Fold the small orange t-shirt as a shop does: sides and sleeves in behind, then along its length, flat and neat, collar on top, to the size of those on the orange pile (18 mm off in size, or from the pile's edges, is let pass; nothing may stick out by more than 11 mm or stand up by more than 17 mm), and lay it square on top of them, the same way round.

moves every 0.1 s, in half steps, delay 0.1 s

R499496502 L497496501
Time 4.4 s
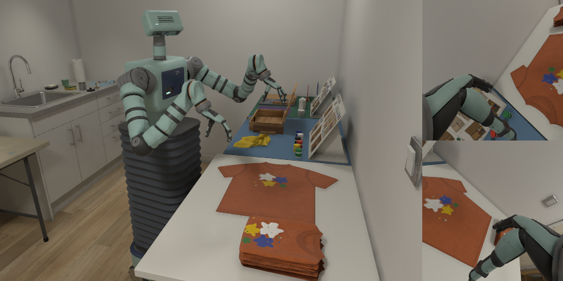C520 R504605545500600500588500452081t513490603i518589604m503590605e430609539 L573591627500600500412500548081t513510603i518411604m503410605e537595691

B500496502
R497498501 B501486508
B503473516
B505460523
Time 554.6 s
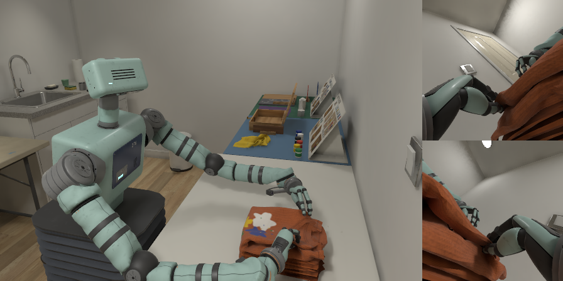C520 R555644435556558560540418542000t513531606i520542606m504544606e452644411 L573643469515558420489582557000t514470606i520457606m503458607e498634545

R500488500 L497486501500498500500
R501490498 L500488500
R503492499 L503492499
R505494498 L505494498501498498500
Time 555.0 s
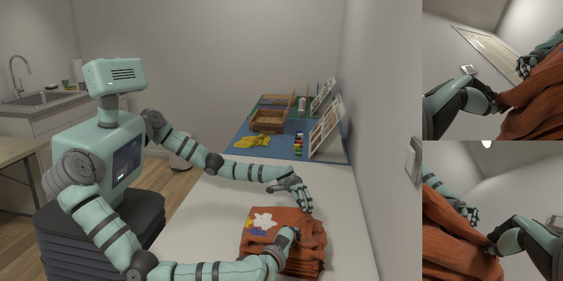C520 R555642435556558560539418542000t513531606i520542606m504544606e452643411 L573641469516558420488582557000t514470606i520457606m503458607e499633545

R506494496 L508494497
R506494496 L508496497502498501500
hold
hold
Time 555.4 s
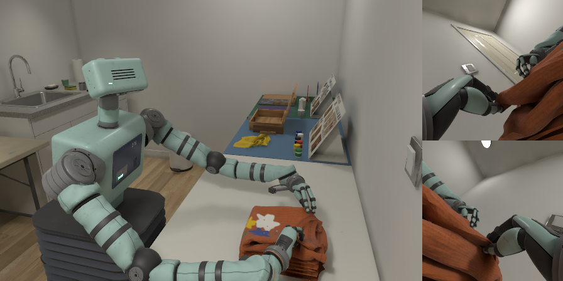C520 R557642434556557560539418542000t513531606i520542606m504544606e454641411 L575641468517558421488581557000t514470606i520457606m503458607e500631543

R497496501
hold
L497496501
R500496500 L502496501
R504498497 L505496498503498499500
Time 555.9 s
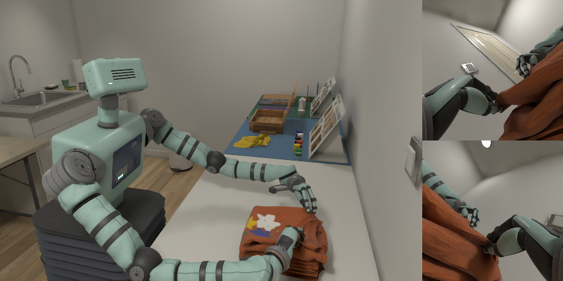C520 R557642434556558560539418542000t513531606i520542606m504544606e455641411 L576641468517559421488581557000t514470606i520457606m503458607e500631543

R505498498 L505498498
R504498500 L504500500
R503500499 L503500499502498501500
R501502498 L498500499
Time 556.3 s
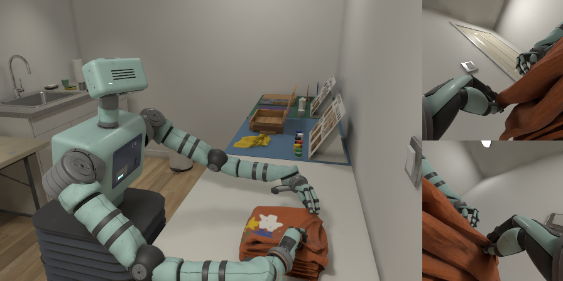C520 R559642433556558560539418542000t513531606i520542606m504544606e456639411 L578642468518560422487580558000t514470606i520457606m503458607e502628541

R498502499 L497502501
R497504501 L497504501
R497506501 L496504500
R497506501 L495504502
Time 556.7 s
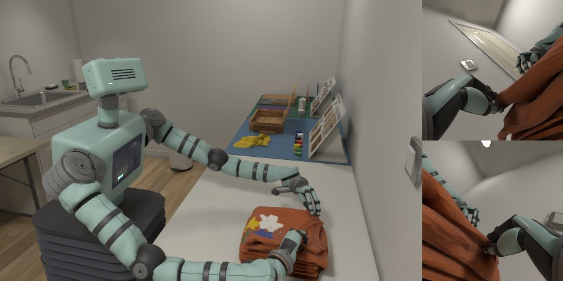C520 R559644433556557560539418542000t513531606i520542606m504544606e457639412 L578643467518560422487580559000t514470606i520457606m503458607e502627540

R497508501 L495504502
R498506499 L495504502
R498502499 L495502502
hold
